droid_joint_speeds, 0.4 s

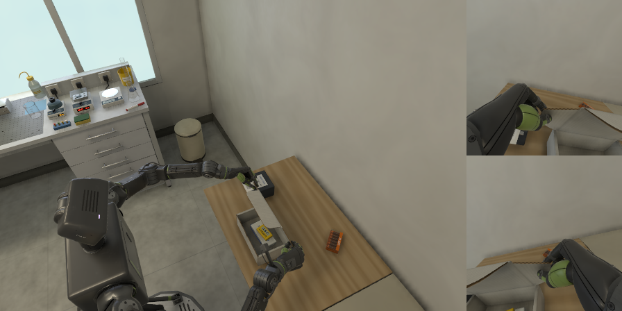R joints 50 43 -51 93 34 -34 88, 650 -148 1029, 40 72 -58, 91 -36 18, 0, tips 15 40 124, 16 53 125, 6 44 73, -10 40 64, -22 39 58. L joints 48 43 -45 91 45 -34 74, 655 168 1032, 37 -72 -58, -93 -34 -17, 0, tips 15 -40 125, 17 -54 126, 7 -43 74, -10 -41 66, -21 -40 59. Torso joints 462. Base. Camera 266 -598 2106, 25 66 -71, 91 -41 -5

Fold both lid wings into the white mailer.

[-0.01, -0.05, 0.05, 0.01, -0.09, -0.13, 0.09, 1.00, 0.003, 0.021, -0.013, 0.002, -0.020, -0.014, 0.000, 0.000, -0.007, 0.000, 0.000, -0.007, 0.001, 0.000, -0.005, 0.01, -0.05, 0.04, 0.01, -0.10, -0.15, 0.13, 1.00, 0.010, -0.066, -0.036, 0.014, 0.063, -0.039, 0.000, 0.000, -0.012, -0.002, 0.000, -0.013, 0.001, 0.000, -0.007, 0.000, 0.000, 0.000, 0.000]
